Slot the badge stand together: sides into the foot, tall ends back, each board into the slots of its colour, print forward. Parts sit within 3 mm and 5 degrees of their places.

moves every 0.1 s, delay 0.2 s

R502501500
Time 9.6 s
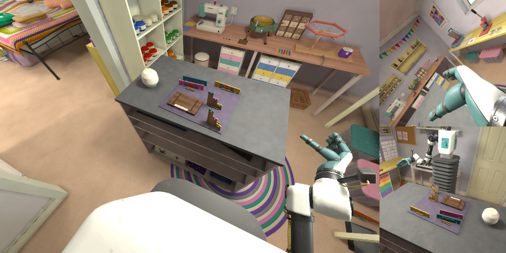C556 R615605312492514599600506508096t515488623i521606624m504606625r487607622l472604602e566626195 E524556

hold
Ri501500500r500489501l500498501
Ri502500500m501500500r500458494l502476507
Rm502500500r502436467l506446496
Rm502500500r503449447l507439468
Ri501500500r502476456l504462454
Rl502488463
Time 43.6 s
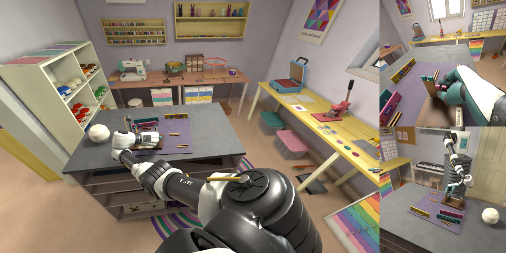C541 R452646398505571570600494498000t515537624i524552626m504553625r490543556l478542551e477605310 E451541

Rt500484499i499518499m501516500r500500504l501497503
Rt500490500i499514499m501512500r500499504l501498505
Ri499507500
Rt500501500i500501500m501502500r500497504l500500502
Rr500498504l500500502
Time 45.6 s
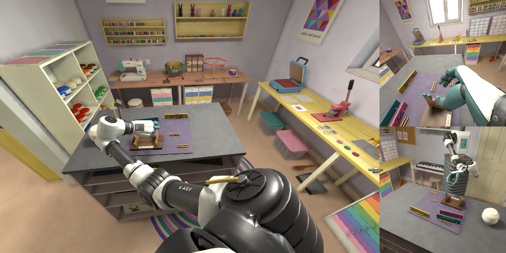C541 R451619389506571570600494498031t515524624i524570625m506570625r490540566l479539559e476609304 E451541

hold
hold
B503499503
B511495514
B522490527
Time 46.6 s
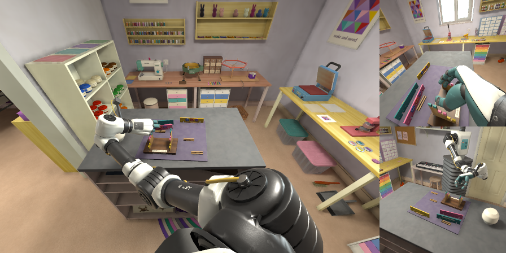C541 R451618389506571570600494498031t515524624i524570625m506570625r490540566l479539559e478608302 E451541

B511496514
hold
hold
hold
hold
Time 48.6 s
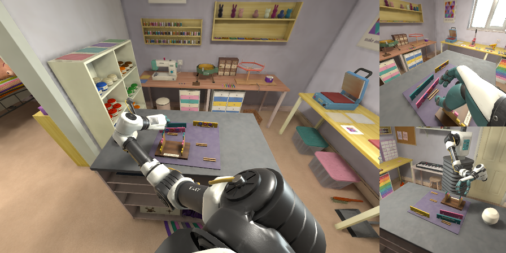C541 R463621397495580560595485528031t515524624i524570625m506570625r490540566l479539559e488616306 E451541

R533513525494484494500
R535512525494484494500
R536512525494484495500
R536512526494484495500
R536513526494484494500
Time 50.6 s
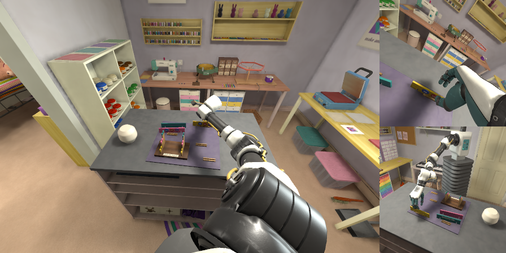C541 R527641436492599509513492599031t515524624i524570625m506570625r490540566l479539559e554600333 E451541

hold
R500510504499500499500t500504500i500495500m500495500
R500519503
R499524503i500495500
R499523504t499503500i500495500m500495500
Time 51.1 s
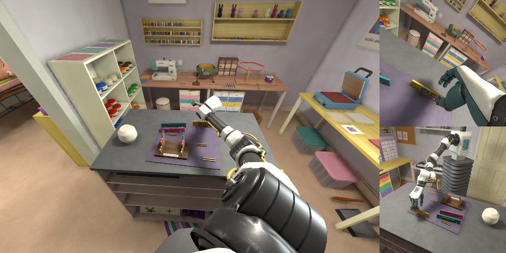C541 R527643436492599508513493599027t515526624i524567625m506568625r490540566l479539559e553600333 E451541

R500520504i500495500
R500515503t500503500i500495500m500495500
R500509503t500503500i499495500m500495500
R500504503t500503500i499495500m500495500
Rt500503500i500495500m500495500
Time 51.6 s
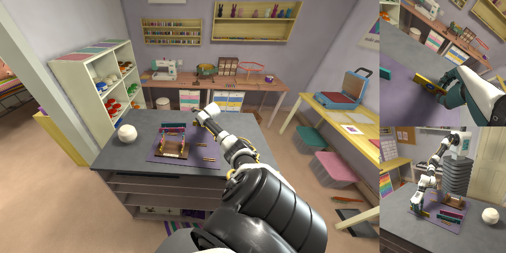C541 R527653436493599508513493599015t515530624i524560625m506561625r490540566l479539559e548604332 E451541

Rt500503500i500494500m500495500
Rt500504501i500494500m500495500
Rm500495500
Rt500503499i499497499m500499499
R500501503t501512495i498494497m500496497r500501498l500500498
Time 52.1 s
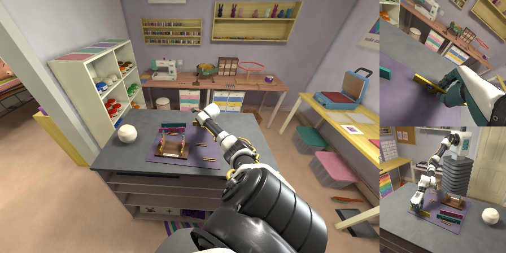C541 R527653436493599508513493599005t515533625i524553626m506553626r490540566l479539559e548604332 E451541

R499493502t502521491i497490495m499492495r500500497l501500497
R497482499t503522491i497489495m499491495
R491472492500498498500i497488495m499490495r500500497l501501497
R484467484499495495500i497487495r500500497
R478464478499493494500l500501498
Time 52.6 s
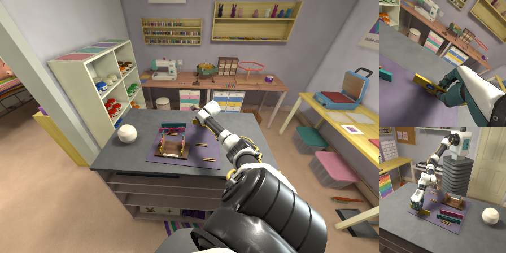C541 R526647435493599509513492599001t515536623i523552626m506553625r490540563l479539557e551603331 E451541

R475464474499493495500r500500497l500500498
R473467471499495496500
R472469469499496497500r500501497l500501498
R471473468
R469475467499500500500
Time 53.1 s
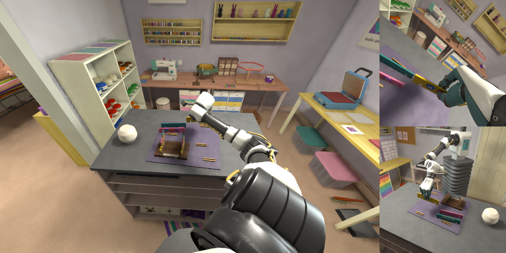C541 R515628421501600508502492600001t515536623i523552626m506552625r490540559l479540553e561598330 E451541

R467480465499503502500t502520492r500501498l500501499
R466485465499504504500
R465491463500506505500
R466496462500507505500r499501499l500500499
R466504462500506505500
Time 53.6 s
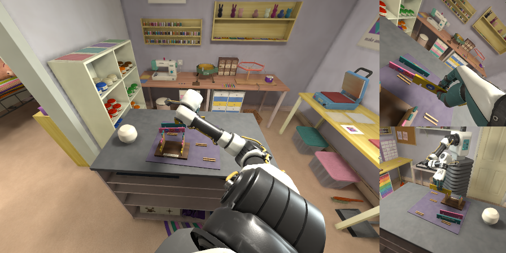C541 R498617401499600508505492600001t515536623i523552626m506552625r490542557l478542551e558603329 E451541

R466512463500504504500
R468522466499502502500
R472529471
R479535478
R486535485
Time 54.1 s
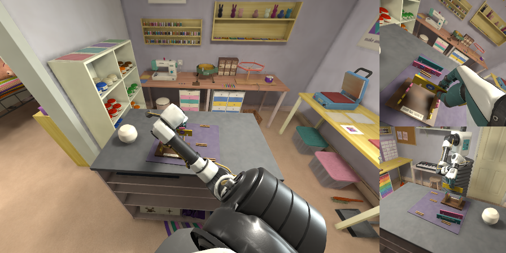C541 R481622381493599509514492599001t515536623i523552626m506553625r489542556l478542551e532624314 E451541

R492531492
R496525497
R499515501
R499505502
hold
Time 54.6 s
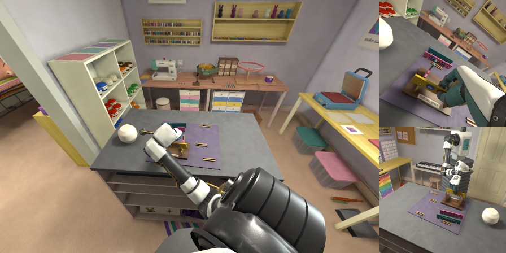C541 R476638374493599508513493599001t515536623i523552626m506553625r489542556l478542551e524632298 E451541

hold
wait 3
R501500502
hold
hold
hold
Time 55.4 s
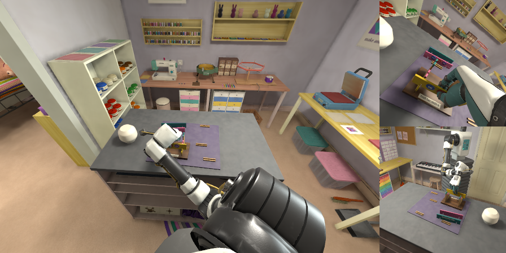C541 R476638375493599508513493599001t515536623i523552626m506553625r489542556l478542551e524632297 E451541

R500506502500501501500
R499511502499502502500
R499512502499502501500
R500510502
R500508502
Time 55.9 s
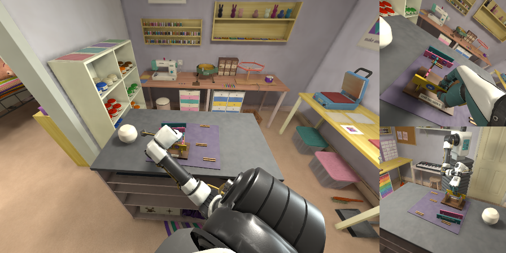C541 R476640375491599508515494599001t515536623i523552626m506553625r489542556l478542551e525632297 E451541

R500508503
R500506503
hold
hold
hold
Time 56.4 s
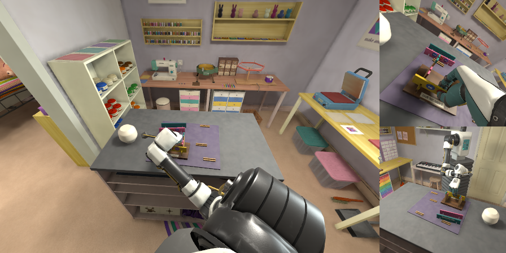C541 R476644375492599508516494599001t515536623i523552626m506553625r489542556l478542551e525632295 E451541

R500501503
R500503504500499500500
R500504504
R500505503
R500504504496500500500
R500504504493500501500
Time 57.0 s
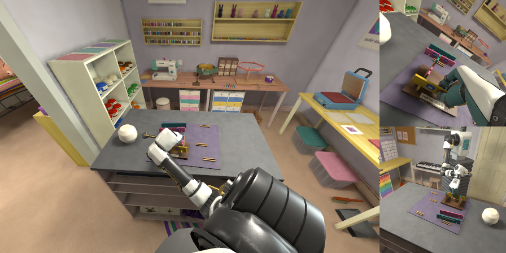C541 R476645376492599508515493599001t514536623i523552626m506552625r489542556l478542551e526632296 E451541

R500505503498500500500
R500505500504500499500
R500505499504500499500
R499503500502500500500
hold
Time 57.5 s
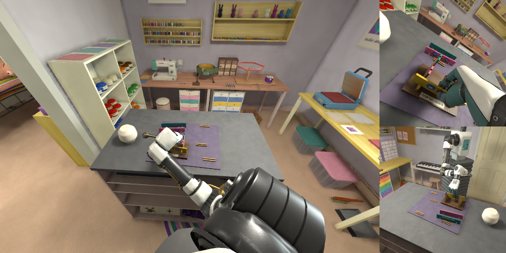C541 R476646376491599507515494599001t514535624i523551626m506552625r489542556l478542551e526632297 E451541

hold
R498501502500500497500
R497500503499500494500
R497501503
R498503503
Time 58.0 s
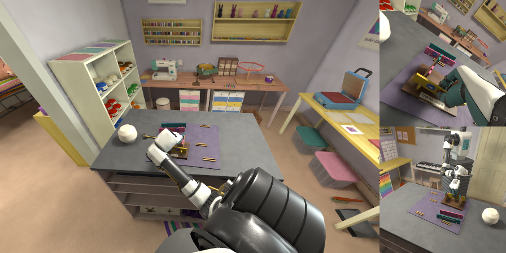C541 R475645376494599508515493599001t514535624i523551626m506552625r489542556l478542551e525632295 E451541

R500505502
R500506502
hold
hold
hold
